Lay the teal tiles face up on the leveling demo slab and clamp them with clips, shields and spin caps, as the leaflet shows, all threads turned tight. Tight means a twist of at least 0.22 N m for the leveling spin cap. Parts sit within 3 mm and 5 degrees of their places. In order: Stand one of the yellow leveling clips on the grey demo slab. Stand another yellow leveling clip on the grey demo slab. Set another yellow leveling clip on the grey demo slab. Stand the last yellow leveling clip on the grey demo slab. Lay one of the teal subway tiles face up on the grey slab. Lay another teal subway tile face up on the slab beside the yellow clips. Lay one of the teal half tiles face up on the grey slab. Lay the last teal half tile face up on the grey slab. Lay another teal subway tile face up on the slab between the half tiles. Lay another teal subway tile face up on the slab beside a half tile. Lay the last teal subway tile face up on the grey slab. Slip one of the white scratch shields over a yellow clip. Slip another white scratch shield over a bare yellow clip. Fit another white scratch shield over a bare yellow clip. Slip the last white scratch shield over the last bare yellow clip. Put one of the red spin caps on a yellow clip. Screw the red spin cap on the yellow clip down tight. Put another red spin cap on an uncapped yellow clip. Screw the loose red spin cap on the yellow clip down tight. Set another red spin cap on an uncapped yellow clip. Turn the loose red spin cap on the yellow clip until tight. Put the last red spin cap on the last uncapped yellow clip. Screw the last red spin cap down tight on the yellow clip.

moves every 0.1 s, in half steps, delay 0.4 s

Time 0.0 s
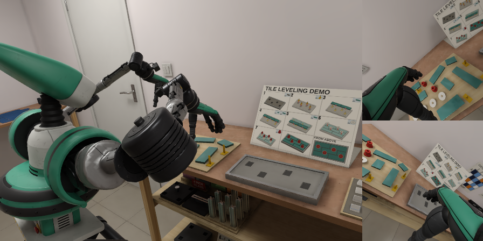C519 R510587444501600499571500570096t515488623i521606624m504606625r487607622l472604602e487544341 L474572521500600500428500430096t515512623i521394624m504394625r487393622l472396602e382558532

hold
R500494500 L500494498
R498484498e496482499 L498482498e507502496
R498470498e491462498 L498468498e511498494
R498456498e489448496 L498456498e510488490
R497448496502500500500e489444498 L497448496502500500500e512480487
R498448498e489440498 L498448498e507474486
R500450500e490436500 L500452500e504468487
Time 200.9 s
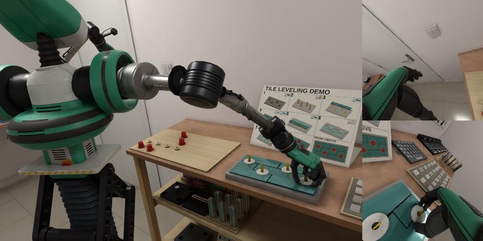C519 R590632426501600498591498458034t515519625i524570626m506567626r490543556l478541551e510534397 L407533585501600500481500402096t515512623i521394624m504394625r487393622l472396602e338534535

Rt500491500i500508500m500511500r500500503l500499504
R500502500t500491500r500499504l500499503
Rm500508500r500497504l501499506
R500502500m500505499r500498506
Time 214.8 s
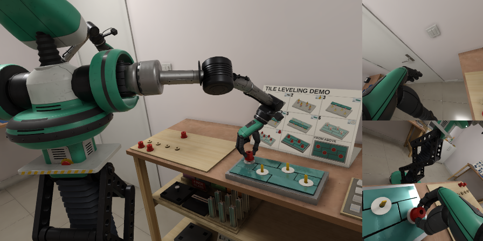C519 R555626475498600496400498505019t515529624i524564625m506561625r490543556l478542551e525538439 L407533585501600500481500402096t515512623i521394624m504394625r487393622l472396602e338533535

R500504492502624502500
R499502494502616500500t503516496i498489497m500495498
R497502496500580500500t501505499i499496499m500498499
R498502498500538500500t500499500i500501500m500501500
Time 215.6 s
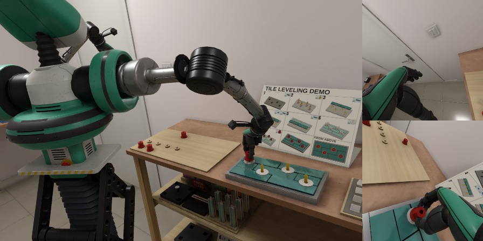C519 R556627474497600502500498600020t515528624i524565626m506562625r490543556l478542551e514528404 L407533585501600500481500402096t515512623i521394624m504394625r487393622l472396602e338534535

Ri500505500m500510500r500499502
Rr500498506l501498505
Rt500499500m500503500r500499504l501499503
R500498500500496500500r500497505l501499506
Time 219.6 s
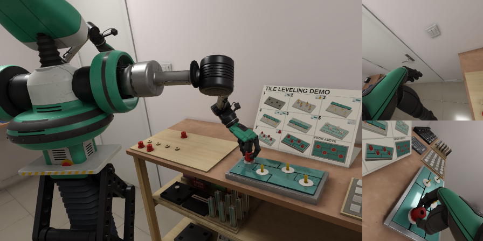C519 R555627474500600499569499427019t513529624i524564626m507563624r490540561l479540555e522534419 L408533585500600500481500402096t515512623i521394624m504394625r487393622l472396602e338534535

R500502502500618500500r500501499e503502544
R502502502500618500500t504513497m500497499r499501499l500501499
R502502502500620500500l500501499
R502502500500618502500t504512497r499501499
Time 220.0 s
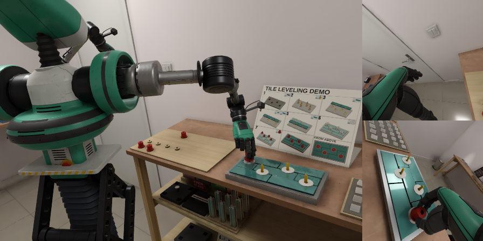C519 R554627474500600499492499400019t514529624i525564626m506563625r490540558l479541553e525536434 L407533585501600500481500402096t515512623i521394624m504394625r487393622l472396602e338534535

R502502500502618502500r500501499
R504502499502618500500m500498499r500502499
R504502497502618500500t504512497
R504502497502618500500i498490497e491486422
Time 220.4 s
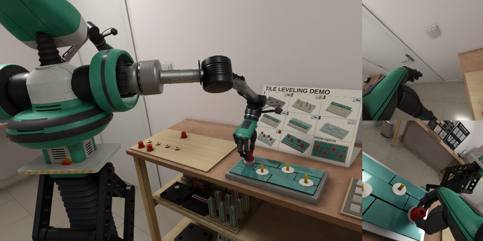C519 R555627474500600499421500439020t515529624i525564626m506563625r490541557l478542551e525537441 L407533585501600500481500402096t515512623i521394624m504394625r487393622l472396602e338534535

R502502498502620500500
R502502498502620500500e475484393 Le504502501
R501502496502618500500
R500504498502618500500t505513496i497489497m500497499
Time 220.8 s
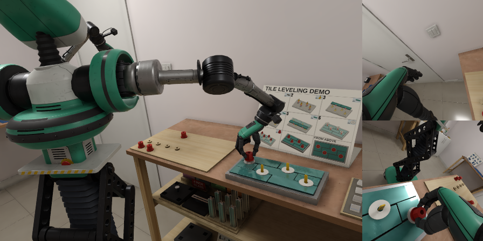C519 R555627474500600499401501516020t515529624i525564626m506563624r490543556l478542551e525536435 L407533585501600500481500402096t515512623i521394624m504394625r487393622l472396602e338534535

R499502496500618500500e458468414
R500502498502616498500t504511497i498491497
R498500498502586498500t501505499i500496499m500499500
R498500500502544498500t499500500i501500500m500501500
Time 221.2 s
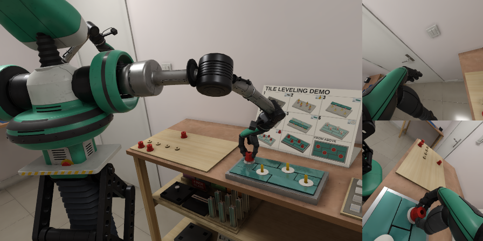C519 R555627474500600499445501584020t515529624i525564626m506563624r490543556l478542551e520533415 L407532585501600500481500402096t515512623i521394624m504394625r487393622l472396602e338534535

Rt500499500i500501500m500502500
R500498502502496500500t501498500i500502500m500502500
Rt501498500i500503500m500503500
R500498500500496500500t501496500i500505500m500505500
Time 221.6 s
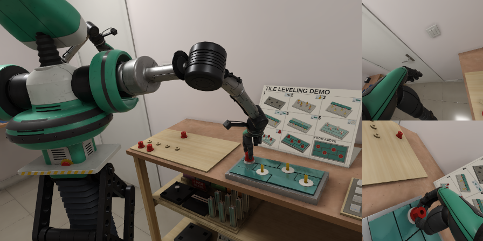C519 R555627474501600499511501599021t515528624i524565626m506563625r490543556l478542551e514525403 L407533585501600500481500402096t515512623i521394624m504394625r487393622l472396602e338534535

Rt500495500i500506500m500506501r500500503l500499501
Rt500496500i499504500r500498506l501498505
R500498500500498500500t500498500r500496506l500498504
R500498498500464500500r500498505l501499506
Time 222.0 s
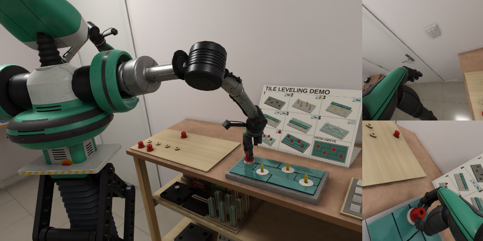C519 R555627474501600500511500599026t515525624i525567626m506566624r490543556l478542551e513524403 L408533585500600500481500402096t515512623i521394624m504394625r487393622l472396602e338534535

R500500498500420498500r500501503
R500500500500392498500r500501503l501499504
R498500502500384500500r500500502l500500502
R499500504498382502500t500501500
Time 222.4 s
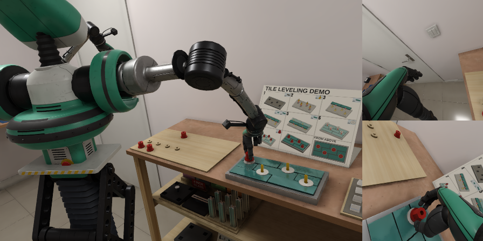C519 R555627474501600499508501600035t515521624i524572626m506571625r490540562l478540555e514524403 L407533585500600500481500402096t515512623i521394624m504394625r487393622l472396602e338534535

R498500502498382500500r500499501
R498500500498384500500
R498500500498384500500
R496500501498384500500
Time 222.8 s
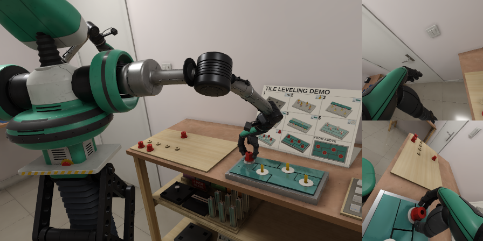C519 R555627474501600500439501579036t515521624i524572626m506571625r490541565l479539559e519531411 L408533585500600500481500402096t515512623i521394624m504394625r487393622l472396602e338534535

R496500499498384500500
R498500498498384498500
R498500498496382499500
R498500500498382498500
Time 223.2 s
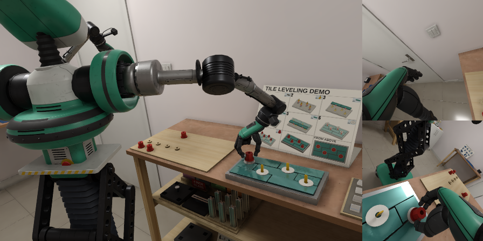C519 R555627474501600501400501509035t515522624i524572626m506571625r490540566l478539559e524536430 L408533585500600500481500402096t515512623i521394624m504394625r487393622l472396602e338534535

R500500500498384498500
R500500498498384498500
R500500498498384498500
R500500498500382500500
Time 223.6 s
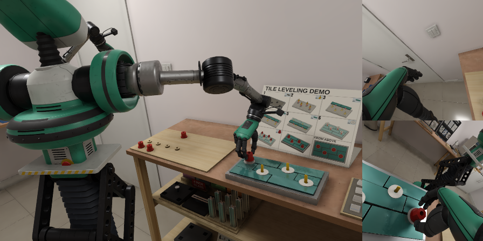C519 R554627474500600500425500434035t515522624i524572626m506571625r490540566l478539559e525537439 L408533585500600500481500402096t515512623i521394624m504394625r487393622l472396602e338534535

R500500500500384500500e493494444 Le500500498
R500500498500384498500
R498500500500384498500
R500500498500384498500e479486416
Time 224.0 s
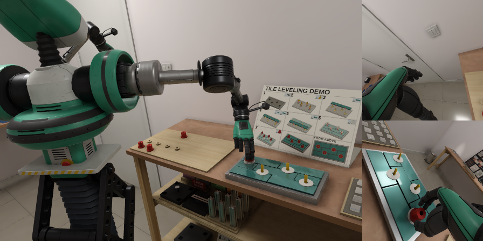C519 R555627473500600499496499400035t515522624i524572626m506571625r490540566l478539559e525536436 L408533585500600500481500402096t515512623i521394624m504394625r487393622l472396602e338534535

R500500500500384500500t500501500i500496500m501498500
R500500500500384500500t500505500i500493500m501495500e464482409
R500498500502388500500m500495500
R500498498502418500500t500505500i500494500m500494500
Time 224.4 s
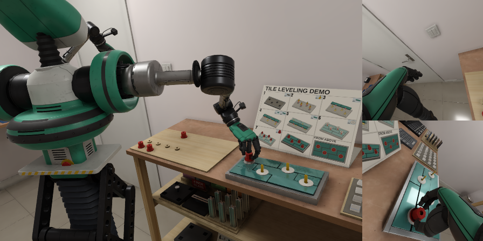C519 R555627473500600498571499429035t515522624i524572626m506571625r490540566l478539559e523535424 L408533585500600500481500402096t515512623i521394624m504394625r487393622l472396602e338534535

R500498498502458500500t500504500
R500500500t500499500i500497499m500499500
R500500502502506500500t500506499i499494498m500498499r500500499
R500502500500546500500t501514496i499490497m499494497r500500497l501500498
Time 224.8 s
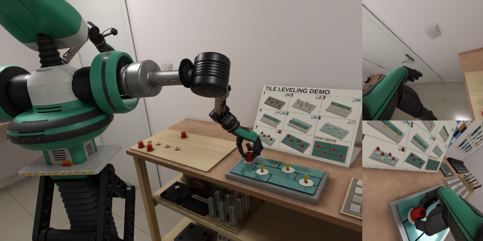C519 R555627473501600498600499500025t515526624i524566626m506567626r490540566l478539559e516531407 L407533585500600500481500402096t515512623i521394624m504394625r487393622l472396602e338534535

R498502500500590500500t502522493i498488496m499491496
R496502503500616500500i498488496r500500497l501500497
R496502503500624500500t504520494i498486496m500492497r500500497
R496502503500626500500l501500498
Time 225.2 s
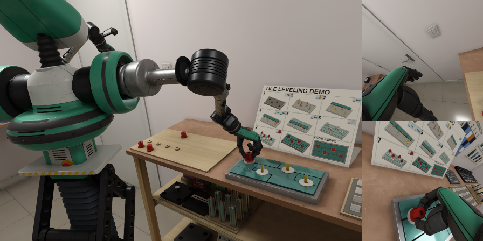C519 R555627473501600499600499506022t515527624i524565626m506564625r490540565l478539559e514529404 L408533585500600500481500402096t515512623i521394624m504394625r487393622l472396602e338534535

R498502502498626500500t505519494r500500497l500500498
R498502502498624502500t506518495i497488497m500493498l500500498
R499502504500624502500t506516496i497490497m500495498r500501497l500500498
R501502504500626500500t506514496l500501498e506506562
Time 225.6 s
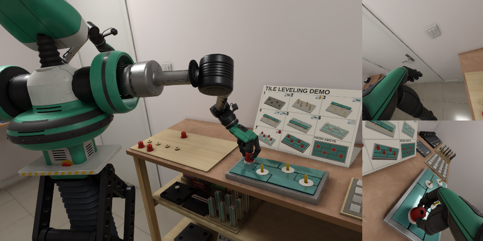C519 R555627473501600499574499433019t513529624i524564626m506562624r490540562l479540556e521533418 L407533585500600500481500402096t515512623i521394624m504394625r487393622l472396602e338534535

R501502504500626500500t505512497i498491497m500497499r500501498l500501498
R502502502500626502500t504511497i499492497m500498499r500501498l500501498
R502502502502626502500t504510498i499492498
R504502499502626500500r499501499l500501499
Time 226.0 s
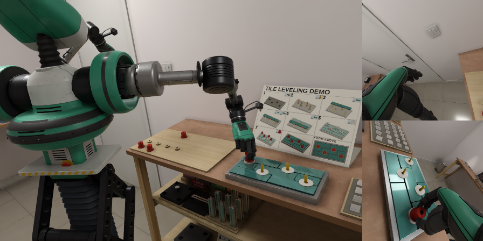C519 R554627474501600499497499400019t514529624i524564626m506561624r490540559l479540554e525536434 L407533585501600500481500402096t515512623i521394624m504394625r487393622l472396602e338534535

R504502499502624500500t504513496i498490497m500496499r499502499
R504502499502624500500t504514496
R504502497502626500500
R504502497502626502500e489484416 Le500500498
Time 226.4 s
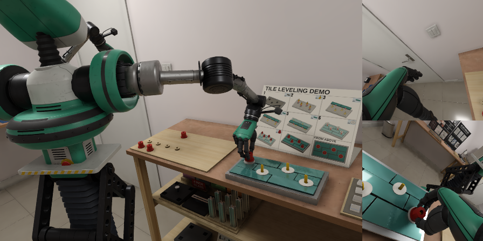C519 R555627474501600499422500438020t514528624i524564626m506562624r490541557l478541552e525538441 L407533585500600500481500402096t515512623i521394624m504394625r487393622l472396602e338534535

R503502495502626502500
R501504496502626502500t505515496i498489497
R501502494502626500500e461478387
R501502494502626500500
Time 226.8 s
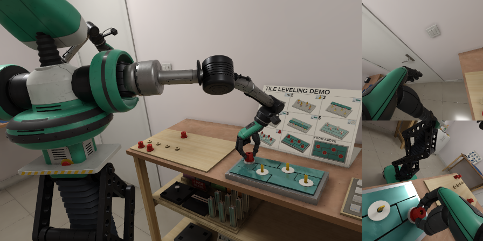C519 R555627474502600499402502519019t514528624i524564626m506562624r490543556l478542551e525536434 L407533585501600500481500402096t515512623i521394624m504394625r487393622l472396602e338534535

R499502496502624500500t505513497i498491498
R499500496502590500500t502505499i499496499m500498499
R498500498502548500500t500499500i500501500m500501500
R500500500500514500500t500499500m500501500
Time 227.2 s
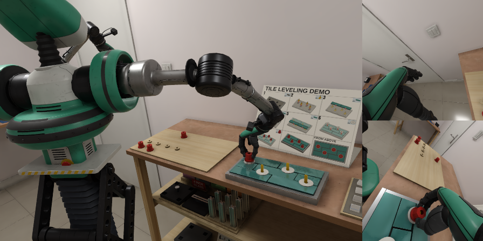C519 R555628474501600499452501587019t514529624i524564626m506562624r490543556l478542551e520533414 L407533585501600500481500402096t515512623i521394624m504394625r487393622l472396602e338534535

R500498500500498500500t501498500i500502500m500502500
Rt501498500i500502500m500502500
Rt501496500i500505500m500505500
Rt500495500i500506499m500507500r500499502l500500503
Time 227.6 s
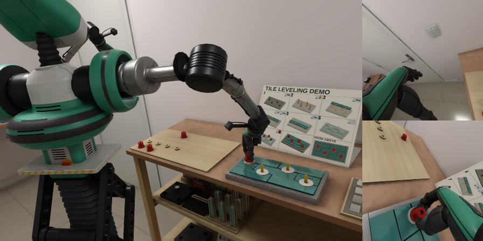C519 R555628474501600500502500600022t513527624i524565626m506563625r490543556l478542551e514526403 L407533585500600500481500402096t515512623i521394624m504394625r487393622l472396602e338534535

Rt501497500r500498506l500499504
R500500500500498500500r500499504l501497504
R500500502500470500500r500497504l501498505
R500500502500426500500r500498504l500500503
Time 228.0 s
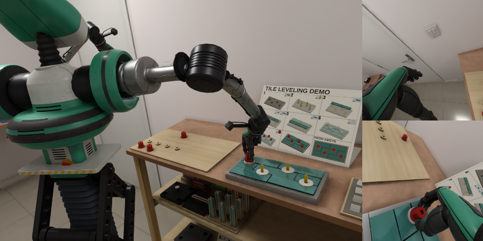C519 R555627473501600499500501600028t514524624i524569626m506566625r490543556l478542551e514526403 L408533585500600500481500402096t515512623i521394624m504394625r487393622l472396602e338534535

R501500504500396500500i500499500l500500503e532542557
R501500504500384500500
R498500502498382500500r500501502
R498500502498382500500l501500501
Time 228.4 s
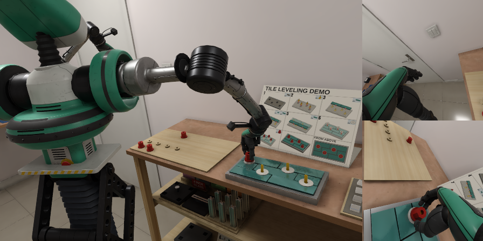C519 R555628474501600500486501599035t515522624i524572625m506571625r490540561l478539557e514527404 L407533585501600500481500402096t515512623i521394624m504394625r487393622l472396602e338534535

R496500503498384500500
R496500501498384500500
R498500498498382500500
R498500498498382500500
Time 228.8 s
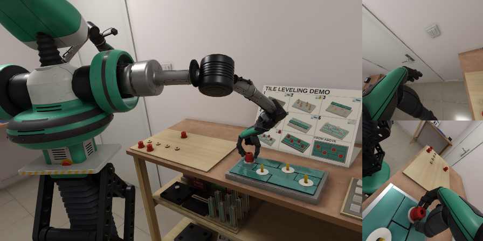C519 R555628474501600500419501559034t515522624i524572625m506571625r490540565l478539559e521534418 L408533585500600500481500402096t515512623i521394624m504394625r487393622l472396602e338534535

R498500498498382498500
R498500500498384498500
R500500500498384498500
R500500498498382498500
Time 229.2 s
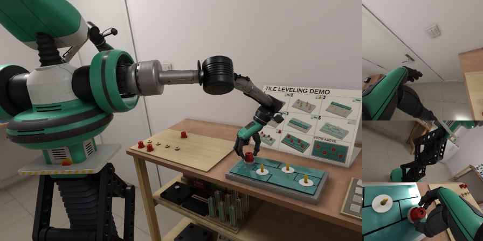C519 R555627474500600501402500481034t515522624i524571625m506571625r490540566l479539560e525537436 L408533585500600500481500402096t515512623i521394624m504394625r487393622l472396602e338534535

R500500498498382498500
R500498498498382498500
R500498498500382500500
R500500498500384500500e491494436
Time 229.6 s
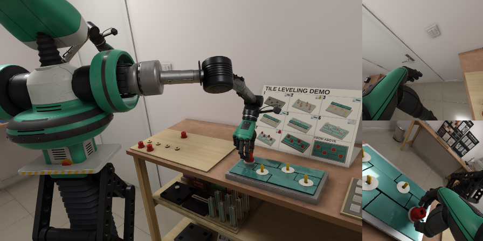C519 R555627474500600500447500415034t515522624i524571625m506571625r490540566l479539560e525537440 L408533585500600500481500402096t515512623i521394624m504394625r487393622l472396602e338534535

R500500500500384500500
R500500500500384498500e482496418 Le502502500
R500498500502384498500
R498500500502384500500
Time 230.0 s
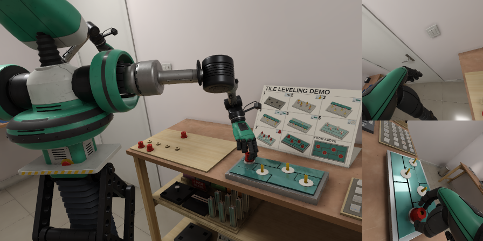C519 R555627473499600499526499404034t515522624i524571625m506571625r490540566l479539560e525535433 L408533585500600500481500402096t515512623i521394624m504394625r487393622l472396602e338534535

R499502496500382500500t500504500i500496500m500496500e462478414
R500498500502382500500
R500498500502410500500t500504500i500496500
R500498500502450500500t500504500i500496500m500496500
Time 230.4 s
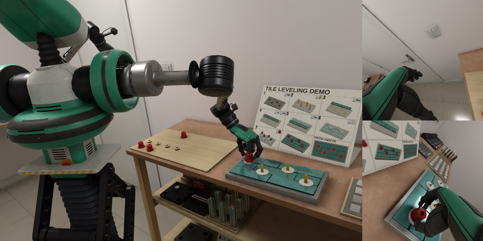C519 R555627474500600498588499453034t515522624i524571625m506571625r490540566l479539560e521534418 L408532585501600500481500402096t515512623i521394624m504394625r487393622l472396602e338534535

Ri500496500
R500500500502502500500t500503500i500496500m500496500
R498502500502536500500t500504499i499499500m500499500
R496502501500578502500t501512497i499496499m500497499r500501498l500500498e524532540
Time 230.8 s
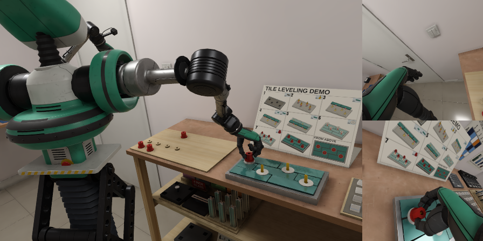C519 R555628473501600498598500521027t515526624i524567625m506567625r490540566l479539560e514529403 L407533585501600500481500402096t515512623i521394624m504394625r487393622l472396602e338534535

R496502501500608502500t502519494i498492497m500494497r500500497
R498502502500620500500t503519494i498490497m500493497l501500497
R498502502498622498500t504519494i498488496m499491496r500500497
R499502504498620500500m499491497r500500497l501501498
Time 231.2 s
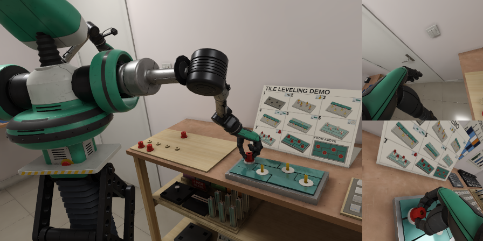C519 R555628473501600499600499509023t514527624i524566626m506564625r490540566l479539560e514528403 L407533585500600500481500402096t515512623i521394624m504394625r487393622l472396602e338534535

R498502502498620500500t505518495l500500498
R500500502498620500500r500500497l500500498
R500500502498622500500
R500502502500622502500t505519494m500493497r500501497l500501498
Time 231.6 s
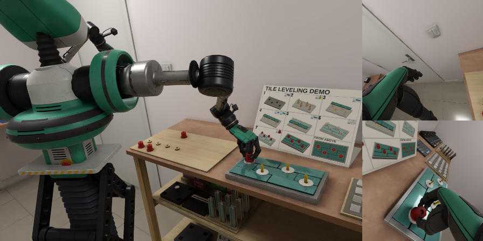C519 R554628474500600499575499434019t513530623i524565625m506563624r490540562l479539556e521534418 L407533585500600500481500402096t515512623i521394624m504394625r487393622l472396602e338534535

R500502502500622502500
R502502502500620500500
R502502502500620500500r500501498l500501498
R502502500500620500500
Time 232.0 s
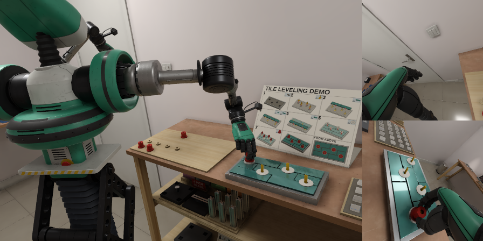C519 R554628474500600499501499400019t514530624i524565625m506562624r490540559l479540554e525536434 L407533585500600500481500402096t515512623i521394624m504394625r487393622l472396602e338534535

R502502500502620500500
R504502499502622500500t505519494r499502499
R504500497502622502500
R502500498502622502500
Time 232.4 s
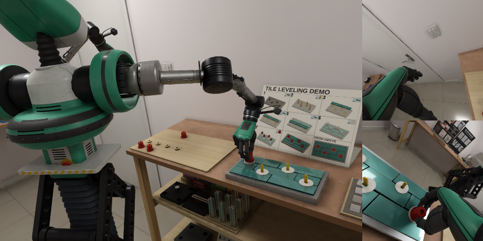C519 R555628475500600499426500433019t514530624i524565625m506562624r490541557l478541552e525538442 L407533585501600500481500402096t515512623i521394624m504394625r487393622l472396602e338534535

R502502498502620500500e488484411 Le502500500
R502502498500620500500
R500502498502622502500
R499502496502622500500e460476394
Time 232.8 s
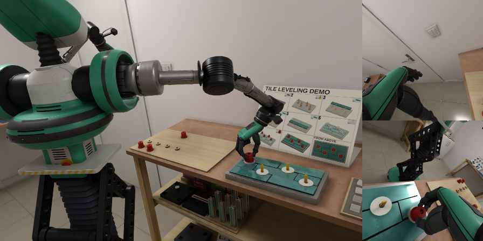C519 R555628474501600500400501510019t514530624i524565625m506562624r490543556l478542551e525537436 L407533585501600500481500402096t515512623i521394624m504394625r487393622l472396602e338534535

R497502496502622500500
R498502498502620500500t504518494i498489497m500494498
R498500498502594500500t502509498i499495499m500497499
R498500500502552500500t501500500i500501500m499500500
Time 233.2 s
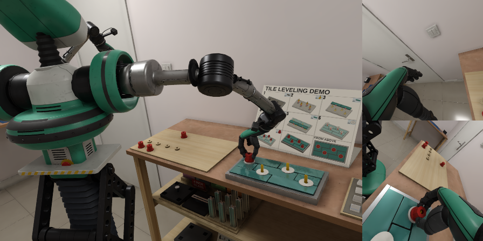C519 R556629474501600499441502581019t515530624i524565625m506562624r490543556l478542551e521533418 L407533585501600500481500402096t515512623i521394624m504394625r487393622l472396602e338534535

R498500502502518500500t500499500m500501500
R500498502502500500500t501498500i500502500m500501500
Rt501499500i500502500m501502500
R500498500500496500500t501498500i500504500m500503500
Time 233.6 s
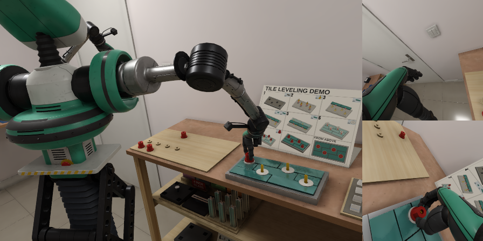C519 R555628473501600499508501600020t514530624i524566625m506563624r490543556l478542551e514526404 L407533585501600500481500402096t515512623i521394624m504394625r487393622l472396602e338534535

Rt501495500i500504500m500506500r500499502l500500502
Rt501495500m500506500r500498506l500499503
Rm500505501r500498504l501497504
R500500502500472500500r500499507l501498505
